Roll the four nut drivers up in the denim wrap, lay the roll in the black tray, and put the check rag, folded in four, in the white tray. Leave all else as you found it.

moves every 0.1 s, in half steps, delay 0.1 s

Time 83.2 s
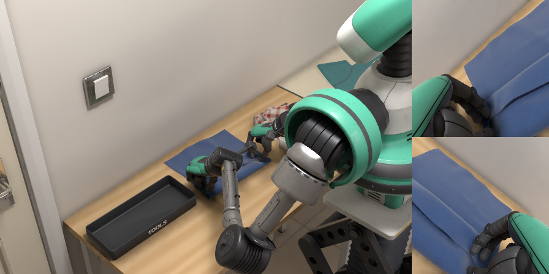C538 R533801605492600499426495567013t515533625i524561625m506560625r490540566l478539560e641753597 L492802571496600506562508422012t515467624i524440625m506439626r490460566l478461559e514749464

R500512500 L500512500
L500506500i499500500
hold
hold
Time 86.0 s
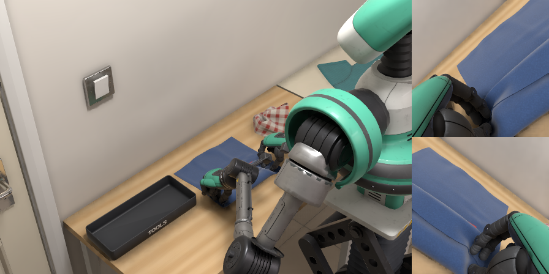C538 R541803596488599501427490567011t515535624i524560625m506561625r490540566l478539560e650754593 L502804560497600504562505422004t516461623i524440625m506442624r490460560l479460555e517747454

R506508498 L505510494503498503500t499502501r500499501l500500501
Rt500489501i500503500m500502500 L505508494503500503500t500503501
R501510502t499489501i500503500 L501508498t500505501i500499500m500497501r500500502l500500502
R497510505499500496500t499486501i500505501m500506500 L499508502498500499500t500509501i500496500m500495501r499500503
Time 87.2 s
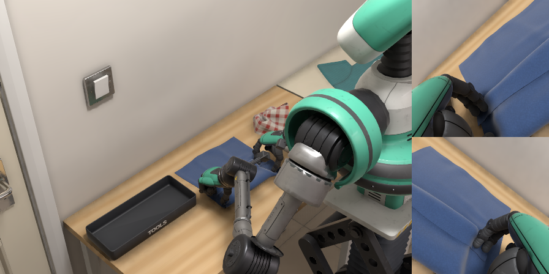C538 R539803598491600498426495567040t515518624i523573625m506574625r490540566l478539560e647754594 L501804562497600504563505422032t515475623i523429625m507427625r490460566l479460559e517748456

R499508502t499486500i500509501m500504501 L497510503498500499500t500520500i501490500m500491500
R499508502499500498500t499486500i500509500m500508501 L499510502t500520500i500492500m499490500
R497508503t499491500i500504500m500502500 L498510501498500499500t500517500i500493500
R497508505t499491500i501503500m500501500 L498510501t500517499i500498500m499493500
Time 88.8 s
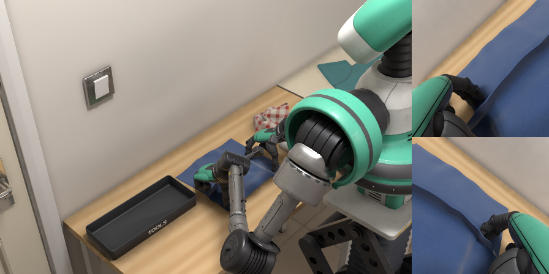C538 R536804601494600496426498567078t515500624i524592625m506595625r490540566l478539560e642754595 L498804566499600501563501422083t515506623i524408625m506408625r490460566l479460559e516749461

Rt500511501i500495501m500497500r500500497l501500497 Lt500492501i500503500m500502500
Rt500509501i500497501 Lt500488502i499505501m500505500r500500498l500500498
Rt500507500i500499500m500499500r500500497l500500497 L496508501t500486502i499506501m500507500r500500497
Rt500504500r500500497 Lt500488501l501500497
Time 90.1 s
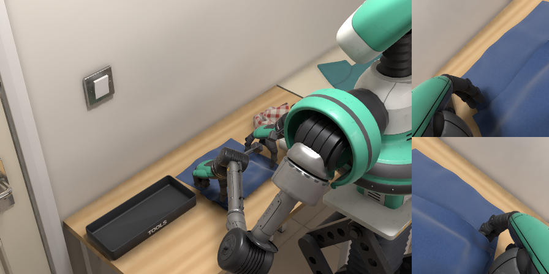C538 R535799602494600497425497566067t515507624i524588625m506592625r490541564l479539558e642753596 L497800566499600501562501421066t515495624i523414625m506414625r490459563l478460556e515749461

R485466519502472499500t499500500i500499500m500499500r500500499l500500499 L486466517500528500500t500500499i500502500m500502501r500500503l500501503
R483480520502466499500t500498500i500498499m500498500r500500503l500499503 L483480520500534500500t500502500i500503500m500503501
R483488520502462499500t499498501i500495500m500495501 L483488520500536500500t499501501i500504500m500504501
R483490520500462500500t500503500i500495500m500488500 L483488520500538500500t500496500i500505500m500505500
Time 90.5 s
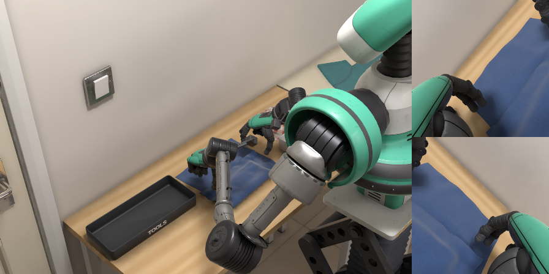C538 R532793606495600497413497549053t515515624i523581625m506586625r490540564l479539558e641749602 L494793570498600501545501411051t515487624i523421625m506421625r490459565l478461559e509744462

R483490520500464500500t500504500i500495500m500493500 L482486518502538499500t500495500i500504500m500504500
R481488520502464499500i500497500m500495500 L483486520502536499500t500493499i500503499m500504499
R481490520502464501500t501508499i500496500m500497499r500500499l500500499 L483488520500536500500t500501500i500501500m500501500
R481492520501464502500t500499500i501500500m500499500r500499500 L481490520499536498500t499500500i500499500m500499500
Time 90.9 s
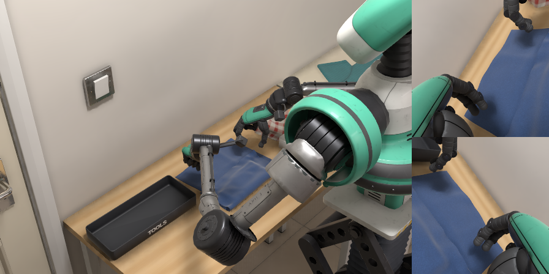C538 R528790610496600497403497524041t515519624i523575625m506576625r490540566l479539560e638744609 L490791574499600501519501402037t515479624i523427625m506427625r490459566l478461559e503739465

R480492518500462500500t500499500i501500500m500499500r500500501l501500500 L481492522499536498500t500501500i500499500m500499500
R478492519502462499500r500500501l500500501 L484492523500536500500
R478494517502464499500i500499500 L486494523500536500500
R478496517502464499500 L484496523500536500500
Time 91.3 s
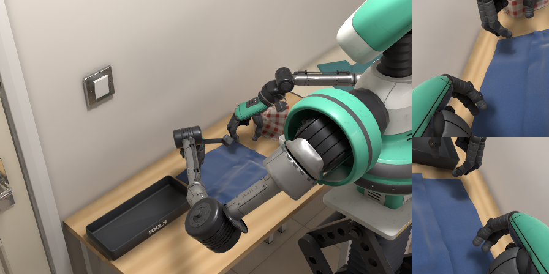C538 R524789614498600497400497497039t515520624i524574625m506574625r490540566l479539560e634739613 L487789579500600501493501400039t515480624i523426625m506426625r490459566l478461559e498736471

R476498517502464501500 L484496525500538500500
R474498518502464501500 L485498527500538500500
R476498517502462499500 L485498527500536500500
R474498518502462499500 L486498525500536500500
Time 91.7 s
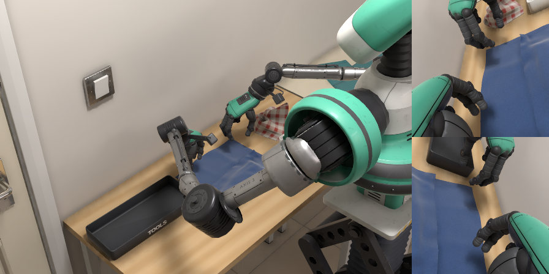C538 R518788617498600498404498471039t515520624i524574625m506574625r490540566l478539560e625736615 L484789584500600500466501406039t515480624i523426625m506426625r490459566l478461559e496735481

R474498518502464499500 L486498525501536502500
R474496518504464501500 L484498525501538502500
R476496517504462501500 L485498527500538500500
R478498517502464499500 L486498525500534500500
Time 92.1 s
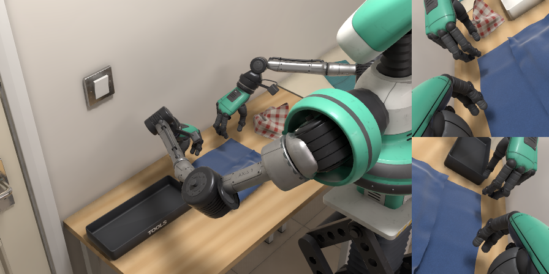C538 R513788621499600499416499446039t515520624i524574625m506574625r490540566l478539560e614733615 L480788590500600501442501418039t515480624i523426625m506426625r490459566l478461559e496734493

R481498514502472499500 L490498522500528500500
R486498508502480499500 L492498515500520500500
R493498504502488499500 L498498507500512500500
hold
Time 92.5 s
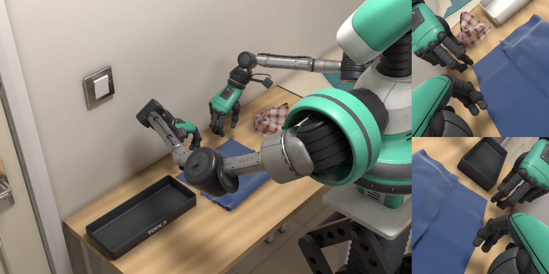C538 R509788623499600499427499431039t515520624i524574625m506574625r490540566l478539560e602729612 L478788594501600501428501430039t515480624i523426625m506426625r490459566l478461559e497730506

hold
L500498500
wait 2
L498500501
hold
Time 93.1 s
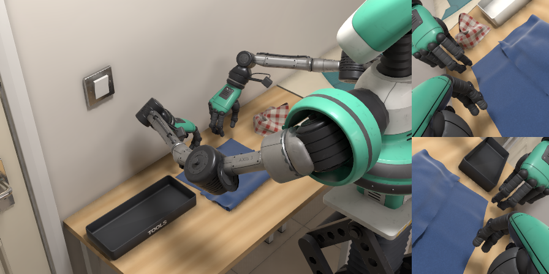C538 R509788623499600500428500431039t515520624i524574625m506574625r490540566l478539560e601728612 L478788594501600501428501431039t515480624i523426625m506426625r490459566l478461559e497729507

hold
R501518502 L498514494499500502500
R499536504 L496532487
R499552504 L496550485
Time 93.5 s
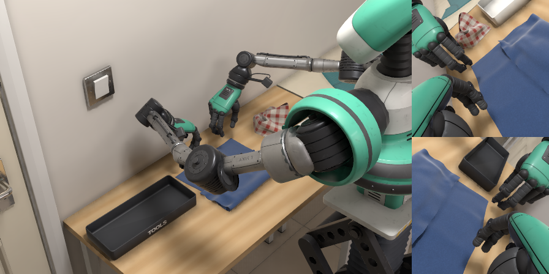C538 R509789624499600500428500431039t515520624i524574625m506574625r490540566l478539560e600728612 L478789593500600500428500431039t515480624i523426625m506426625r490459566l478461559e497729507

R499556504 L497556490
R501548502 L498548494
R501534502 L499536498
R501526502 L502526499
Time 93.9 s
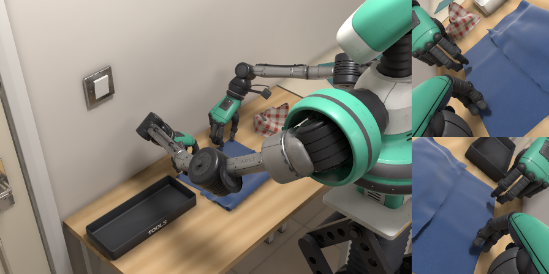C538 R509800624500600499428499431039t515520624i524574625m506574625r490540566l478539560e595729607 L477800591500600500428500431039t515480624i523426625m506426625r490459566l478461559e500732509

R500522500 L502522499
R499514498 L500514500
hold
hold
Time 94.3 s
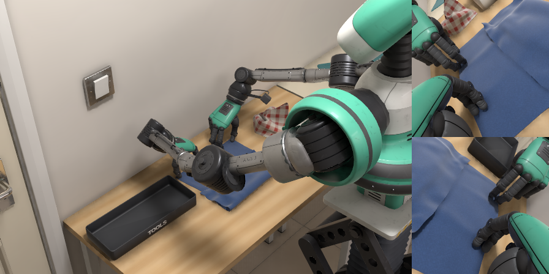C538 R509804624499600500428499431040t515519624i524574625m506573625r490540566l478539560e592729605 L478804591500600500428500431039t515480624i523426625m506426625r490459566l478461559e501732511

R502510501501500498500 L498506501
R502510499t500503500i500498500m500498500 L498510501t500498500i500501500m500502500
R500512500t500504500i500496500m500496500 L501510502t500496500i500504500m500504500
R499512498t500504500
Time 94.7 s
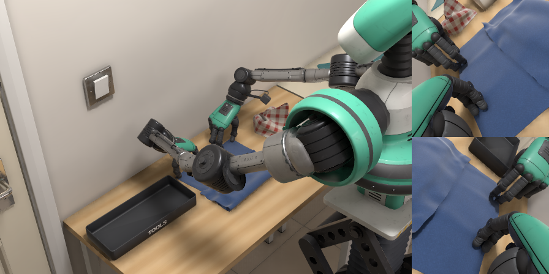C538 R509804624500600501428501431039t515519624i524573625m506573625r490540566l478539560e592729605 L478804591500600500428500431039t515480624i523426625m506427625r490459566l478461559e501732511

R499512498t500504500i500496500m500496500 L501510504m500504500
R499512498t500504500i500496500m500496500 L503510503t500496500i500504500m500504500
R499512498i500496500m500496500 Lm500504500
R499512498t500505500i500496500m500496500 L502510501t500496500i500503500m500504500
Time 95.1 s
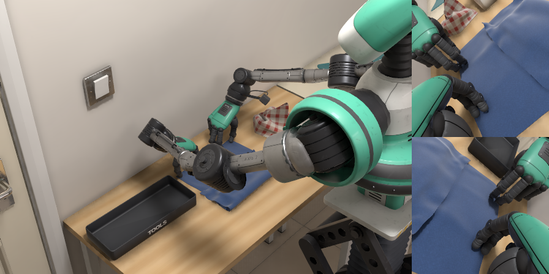C538 R508804623500600501428500431034t515520624i524569625m506569625r490540566l478539560e591728604 L478804592499600500428500431034t515479624i523430625m506431625r490459566l478461559e502732512

R499512498i500495500m500496500 L502510501t500495500i500504500m500504500
Rt500505500m500496500 L503510503m500504500
R500512500t500505500i500495500m500495500 L503510503t500495500i500504500m500504500
R499512498t500506500i499495500m500495500 L503510503t500495500i500504500m500504500
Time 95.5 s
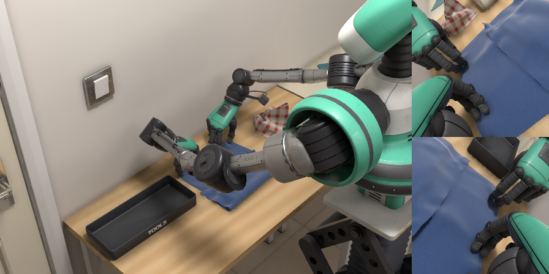C538 R508804623500600501428501431027t515523624i524565625m506565625r490540566l478539560e591728604 L479804592499600500428500431028t515477624i523434625m506435625r490459566l478461559e502732512

R499512498t500506500i499494500m500495500 L503510503t500494500i500504500m500505500
R499512498t500506500i500494500m500495500 L503510503t501494500i500505500m500505500
R500512500t500507500i500494500m500495500 L503510503t501494500i500505500m500505500
R500512500t500507500i500493500m500495500 L502510501t501493500i500505500m500505500
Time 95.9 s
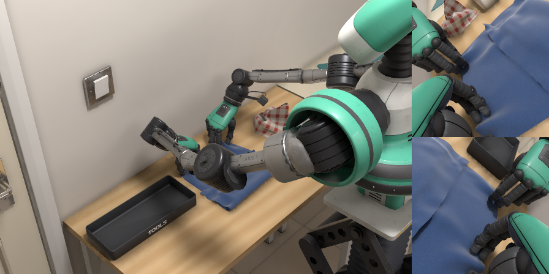C538 R507803622500600501428500431018t515527625i524561626m506560625r490540566l478539560e590728603 L479804593499600500428500431020t514474625i524437625m506440625r490459566l478461559e502732513

R500512500t500507500i500493500m500494500 L502512501t500493500i500506500m500505500
R502512499t500507499i500492499m500494499 L502512501t500493500i500506500m500505500
Rt500507500i499498499m500494500 Lt500492499i500507499m500505499
Rt500507500m500494500 Lt500492499i500508499m500506500
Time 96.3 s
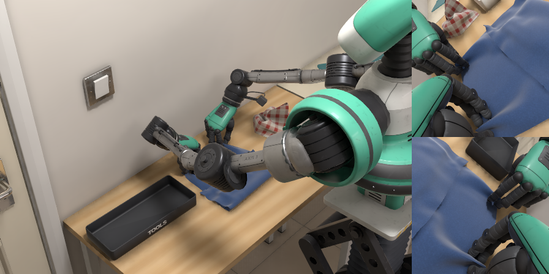C538 R506803621500600500428500431005t515534625i524554627m506554626r490540566l478539560e589727603 L480804594500600500428500431010t515469625i524442626m506445626r490459566l478461559e502732513

R505512503501502498500m500494500 Lt501492499i500508499
Rt500509499m500499499 L499512496i499507499m500506500
Rt501510497i500495499m499495497r500500499l501500499 Lt501497499i499503499m500503499
Rt502520493i498490497m499490495r500500497l501501498 Lt501486495i498507497m499507496r500500499l501499499
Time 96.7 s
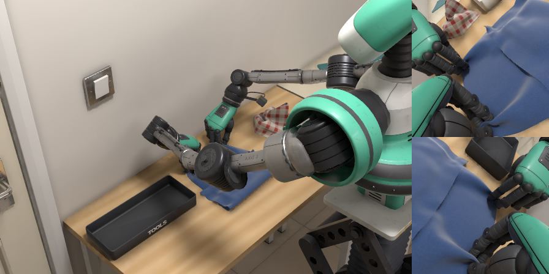C538 R506803621500600501427501431002t515537626i523555626m507552627r490540566l478539560e590728603 L480804594500600501428500431000t515464625i525449626m507449626r490459566l478461559e502732513

Rt503527487i497485494m498484492l501500497 Lt503476491i497510496m498512494r500500497l501500497
Rt503528487r500500497l501500497 Lt504470488i496512495m498515492l501499497
Rt503528487i497487494r500500497l501500497 Lr500500497
Rr500500497 Lr500500497l501500498
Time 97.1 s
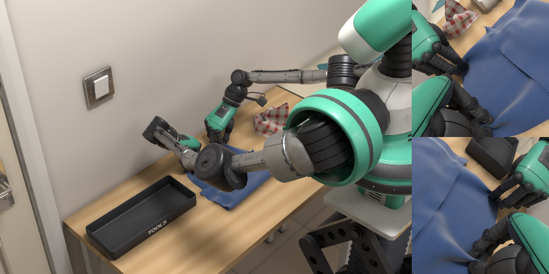C538 R506803621500600501427501431000t515539625i524552625m507552626r490540563l479539557e590728603 L481804594500600501428500431000t513464625i524453625m503450626r490459563l479461557e502732513

R505508503r500500497l500500498 L496508495l500500498
R512492497499500498500r500500497l500500498 L501490489r500500497l500500498
R518472489l500500498e554516534 L508468483l500500498e478504454
R525448478r500501497l500501498e569512545 L515442479r500499497l500499498
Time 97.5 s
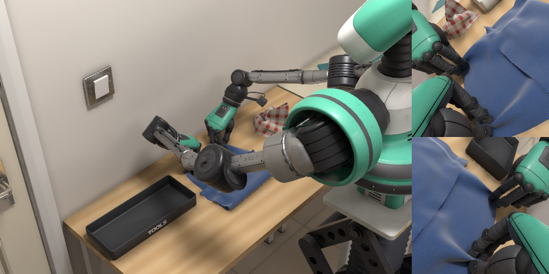C538 R507803621500600501428501431000t516540625i525552625m507552626r490540560l479539554e592729605 L481803594500600500428500431000t514463625i523452625m507450626r490460560l479460555e502733511

R531432470498500501500 L523428472l500499498
R538430466l500501499 L528426469501500502500l500499498
R539434464498500501500r499501499l500501499 L531432464r499499498
R541440461501500502500 L535438461l500499499
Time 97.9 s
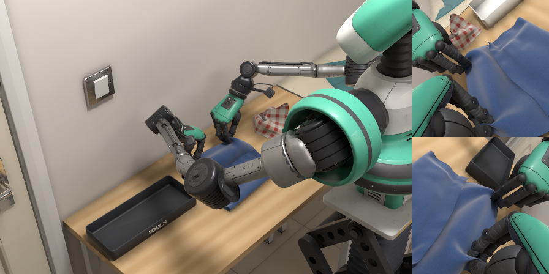C538 R512790616499600501427500431000t516540625i525552625m507552626r490541557l479540552e607732613 L485790589499600501428500431000t514463625i523452625m507450626r491459557l479459552e497733498

R544446456r500502499l500501499 L537446456501500502500r499499499
R547450455502500501500 L541450453502500501500r500499499
R549452453502498501500 L544450452502500501500
R549454453503498503500 L544454452503500503500
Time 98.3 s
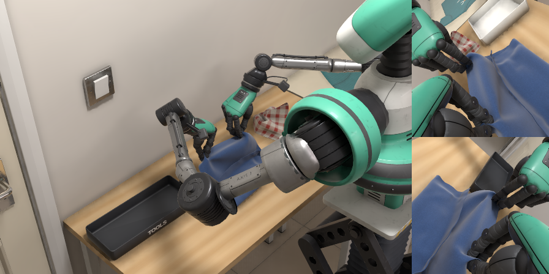C538 R520779607497600503427500431000t516540625i525552625m507552626r490542556l478542551e619732617 L493778581497600502428499431000t514463625i523452625m507450626r490458556l478458551e494732485

R549458453503500503500r499501500 L544458450504500505500
R549464453506500505500 L544464450506500505500
R549470453506500505500 L544470450508500506500
R552482450508500506500e552492508 L547482447509500508500e500472429
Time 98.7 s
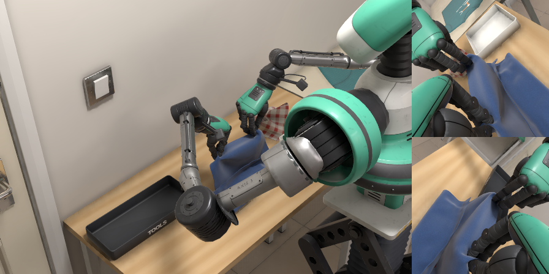C538 R529770597493600506428499431000t516540625i525552625m507552626r490543556l478542551e630731620 L502770571494600506428500431000t514463625i523452625m507450626r490457556l478458551e493729472

R555494447510500507500 L552494443509500510500
R560514441511500509500 L556512440509500510500
R562528441512500511500 L556528440512500511500
R559542444512500511500 L552542441512500511500
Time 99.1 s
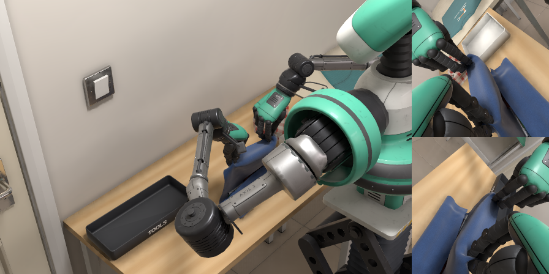C538 R539769587487598513427500431000t516540625i525552625m507552626r490543556l478542551e641731620 L512768561487598513428500431000t514463625i523452625m507450626r490457556l478458551e494724457

R553550447512500511500 L549552446512500511500
R545560454512500511500 L541560455512500511500
R539566462512500511500 L536566460512500511500
R532566468511498509500 L530566468512500511500
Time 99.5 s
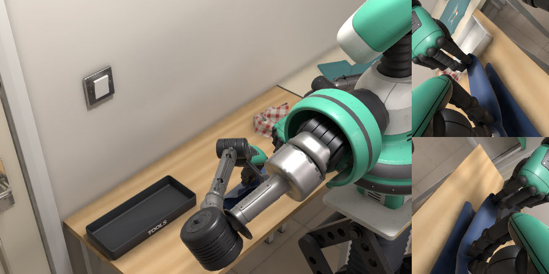C538 R549779576479595522427499431000t516540625i525552625m507552626r490543556l478542551e653733615 L522779550479595522428500431000t514463625i523452625m507450626r490457556l478458551e498717444

R530564473511498509500 L526564474512500511500
R523560479511500509500 L519558478511500509500
R518554482509500510500 L515554481509500510500
R515546485509500510500 L511546487509500510500
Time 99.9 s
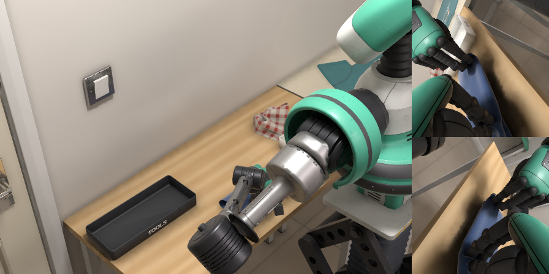C538 R554792571472591529428500431000t516540625i525552625m507552626r490543556l478542551e660737610 L527792545472591529428500431000t514463625i523452625m507450626r490457556l478458551e502718440

R512538490509500508500 L509538489507500509500
R507522494 L504522493
R504508499 L501508498
L500502500500500500500
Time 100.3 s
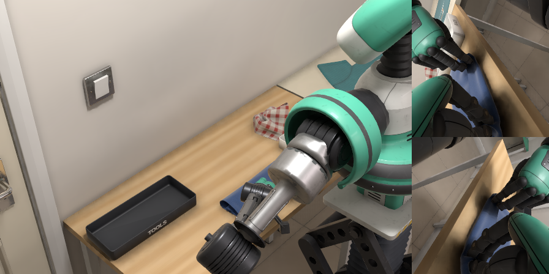C538 R556800569467588534428500431000t516540625i525552625m507552627r490543556l478542551e663740605 L529799543467588534428499431000t514463625i523452625m507450626r490457556l478458551e505722438

L500500500
hold
Rt502525489i496489495m498486492 Lt503473488i497511495m498513492r500500501
Rt501513494i497497497m499495495r500499502l500500502 Lt502485494i499501499m499503496r500501503l501501502
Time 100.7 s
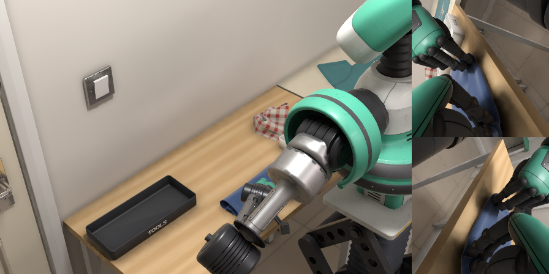C538 R556800569467588534428500431000t516540625i525552625m507552627r490543556l478542551e663740605 L529799543467588534428500431000t514463625i523452625m507450626r490457556l478458551e505722438

Rt499496498i499508499m499508498r500499505l501497504 Lt501501498i501489500m500491498r500502508l501502505
Rt498488500i500512500m498513499r500498505l501499506 Lt501509500i500484501m501485500r500501505
Rt499485501i500512500m499513500r500498507l500499504 Lt500512500i500484499m500486500r500501503l500501503
Rt499490502i500507501m500508501l500500502 Li499490500m500491501r500500502l500500502
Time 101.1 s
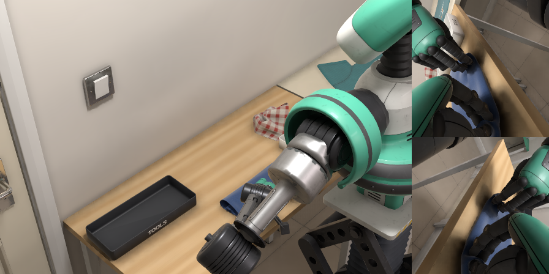C538 R557800569467588534428500431007t515537623i524559625m506559625r490542560l479540555e663740605 L529799543467588533428499431006t515464623i524443625m506442624r490459562l479460555e505722438

Rt500496500m500502500r500499503l500500502 Lt500503500i499497500m500498500
Rr500500502 L500500500r500500502l500500502
R503494497t500497500i500503500m500503500 L503494497t500504500i500496500m500496500r500500502l500500502
R511480488t500492500i500508500m500508500l501500501 L509480489t500508500i500492500m500492500
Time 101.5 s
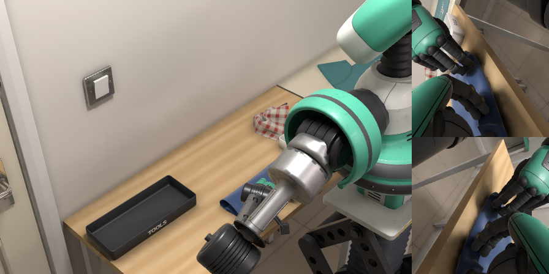C538 R556800569467588534428500431024t515527624i524566626m506566625r490540565l478540558e663740605 L529799543467588533428499431023t515472624i523434625m506434625r490459564l479460557e505722438

R515462487498502501500t500496500i500504500m500504500 L512462484500498500500t500504500i500496500m500496500
R512444497495506497500t500493500i500506500m500507500 L502444487499494496500t500507500i500494500m500494500r500500501l501500501
R505444511492512494500t500490500i500510500m500510500l500499501 L491444496495488491500t500510500i500490500m500490500
R494462523485520492500t500485500i500515500m500515500 L479462508491480484500t500515500i500485500m500485500
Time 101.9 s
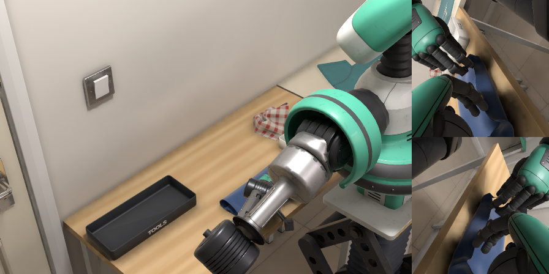C538 R559793568468589533427499432036t515521624i524572626m506572625r490540566l479540559e665738606 L530792540467589533429500429036t515479624i523428625m506427625r490459566l479460559e504716436

R487482529480526489500t500483500i500517500m500517500 L473482514490474480500t500517500i500483500m500483500
R486490529478530488500t500486500i500513500m500514500 L471490517490470478500t500514500i500487500m500487500
R486492529478530488500m500508500 L471492517488470479500m500492500
R486492529478530490500 L471492515488470479500
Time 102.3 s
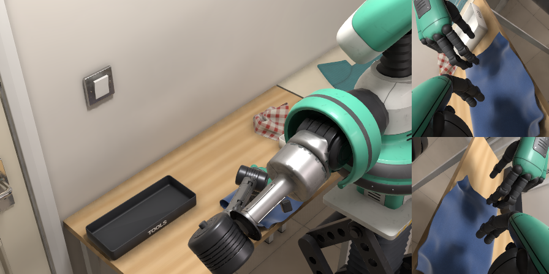C538 R558787573480595526416497446074t515503625i524592626m506592625r490540566l478539560e664737608 L526787542475594521443503418074t515497624i523408626m507408625r490459566l479460560e502714437

R486492531478530490500 L471492515490470478500
R486492531478530488500 L471492517490470478500
R486492529480530489500 L471492517490470478500
R487494529483532490500 L473494514490468480500
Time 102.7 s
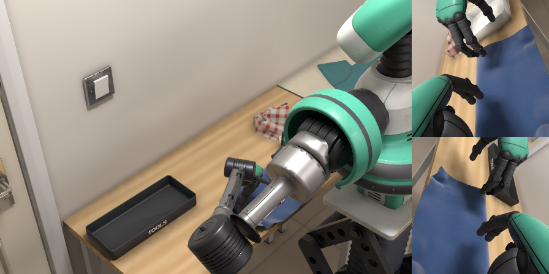C538 R555786578492599513406497467080t515499624i524594626m506595625r490540566l478539560e661738608 L520786545487599509463504407080t515501624i523406626m507405625r490459566l479460560e501717439

R489496526483534492500 L475496514491466484500
R488498524486536494500 L479498512494466487500
R489498520489536497500 L481498512497464490500
R490500515493538498500 L484502511498462494500
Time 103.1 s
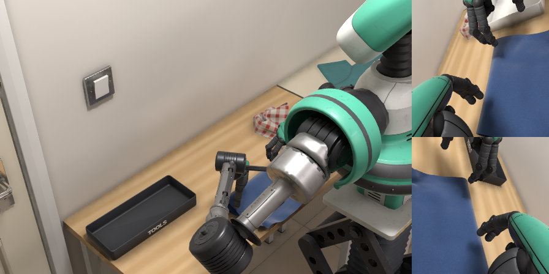C538 R553785583499600501400499491080t515499624i524594626m506595625r490540566l478539560e659740607 L515785548499600501486501401080t515501624i523406626m507405625r490459566l479460560e502721441

R489502513496538499500 L486502510501460496500
R489504513498538501500 L488504510501462496500
R489504513498538501500 L488502510501462498500
R491504511498538501500 L489504512499462498500
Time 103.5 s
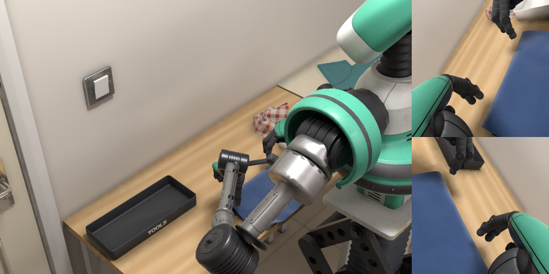C538 R551785587499600497402500518080t515499624i524594626m506595625r490540566l478539560e658744603 L512785550503600501515501401080t515501624i523406626m507405625r490459566l479460560e505726441

R491504513498536501500 L488504510499464498500
R493504510498530501500 L490502507499470498500
R494502508500522500500 L493502506500478500500
R497500503500512500500 L497500503500488500500
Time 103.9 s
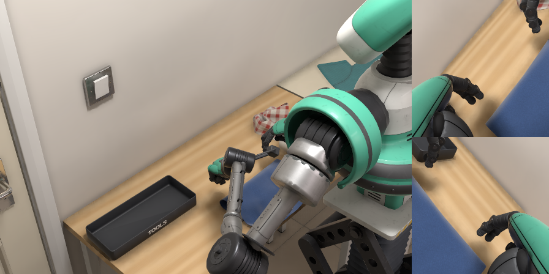C538 R549786589498600495410500543080t515499624i524594626m506595625r490540566l478539560e656749598 L510786552505600502539500408080t515501624i523406626m507405625r490459566l479460560e510734443

hold
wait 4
L502500499
hold
hold
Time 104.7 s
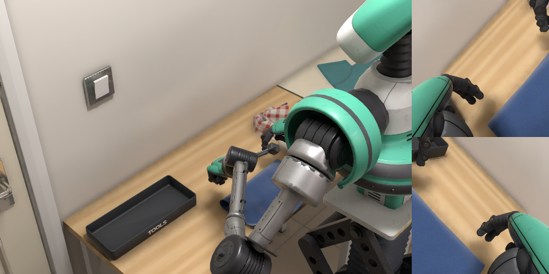C538 R549787589497600495412500548080t515499624i524594626m506595625r490540566l478539560e655750596 L510786552505600502544500410080t515501624i523406626m507405625r490459566l479460560e511736444

hold
R501510502500498500500 L502508499500490500500
R504522505500496500500 L503516497499480502500
R505534509500496500500e510492505 L505524496499472502500
R505538509502496499500 L505528496499470502500
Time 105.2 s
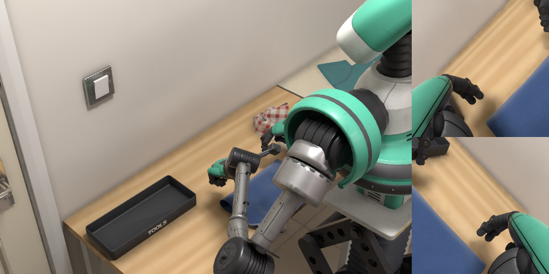C538 R549789590498600495411500546080t515499624i524594626m506595625r490540566l478539560e655750597 L510788552504600502550500413080t515501624i523406626m507405625r490459566l479460560e514738444

R502538508 L503534497497472503500
R501536504500498500500 L501538498497478503500
R501534502 L501544498499486502500
R500532500 L502544499
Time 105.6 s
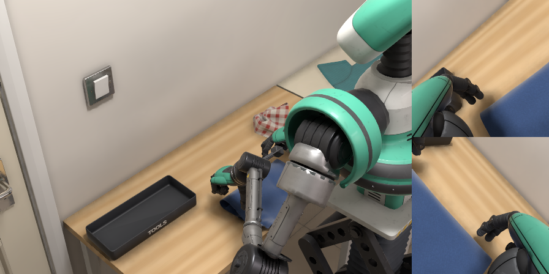C538 R549797592498600496410500544080t515499624i524594626m506595625r490540566l478539560e657749597 L511795551502600501566500425080t515501624i523406626m507405625r490459566l479460560e521745446

R499530498 L500538500
R500524500 L500530500
R500512500 L500518500
hold
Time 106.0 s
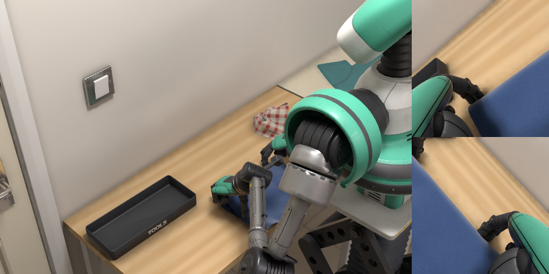C538 R549803591498600496410500544080t515499624i524594626m506595625r490540566l478539560e657750595 L511803551501600501568500426080t515501624i523406626m507405625r490459566l479460560e524747447

hold
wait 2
Rt500501500m500499500 Lt501498501m500501500
Rt500505500i500497500m500495500 Lt501494500i500504500m500505500
hold
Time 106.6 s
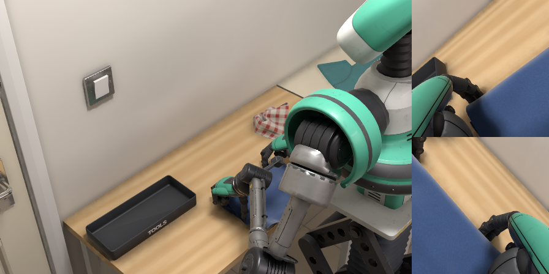C538 R549803591498600496410500544080t515499624i524594626m506594625r490540566l478539560e657750595 L511804551501600501568500426079t514500624i523406626m507406625r490459566l479460560e524747447

R498500499t500505500i500497500m500495500 Li500504500m500505500
Rt500505500i500497500m500495500 Lt500494500i500504500m500505500
Rt500505500i500497500m500495500 Lt500494501i500504500m500505500
Rt500505500i500497500m500495500 Lt500493501i500504500m500505500
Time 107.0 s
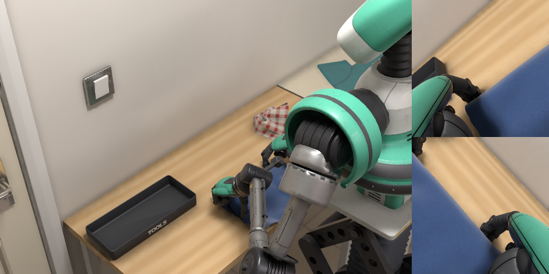C538 R549803591498600496410500544069t515505624i524590626m506587625r490540566l478539560e657751595 L511804551501600501568500426069t515496624i523411626m506413625r490459566l479460560e524747447

Rt500505500i500496500m500495500 Lt500494500i500504500m500505500
R498500499t500505500m500495500 Lt500496500i500504500m500505500
Rt500505500i500496500m500495500 Lt501496500i500504500m500505500
Rt500505500i500496500m500495500 Lt501495500i500504500m500505500
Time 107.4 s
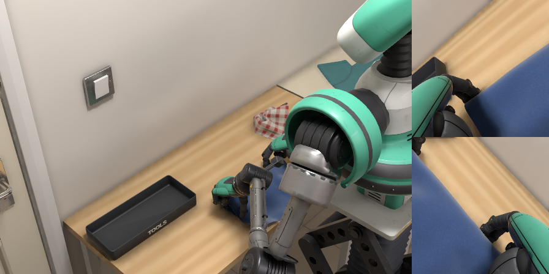C538 R549803591498600496410500544059t515510624i524587626m506581625r490540566l478539560e657751595 L511804551501600501568500426060t514492624i523416626m506419625r490459566l479460560e524747447

Ri500496500m500495500 Li500505500m500505500
Rt500504500i500496500m500495500 Li500505500m500505500
R499500498t500504500i500496500m500495500 Lt500495500i500505500m500505500
Rt500504500i500495500m500495500 Lt500495500i500505500m500505500
